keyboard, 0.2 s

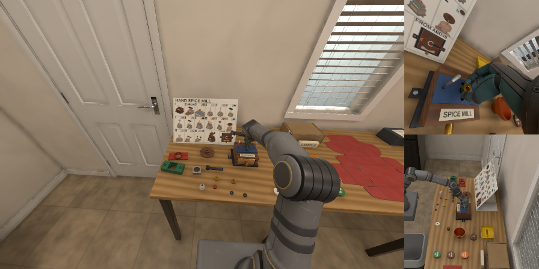R 253 523 555, -1 100 1, 55 0 83, 17, tips 12 22 105, 21 51 105, 5 53 105. Base. Camera 631, 0 63 78, 100 0 0

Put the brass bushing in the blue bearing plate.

> f4 x15
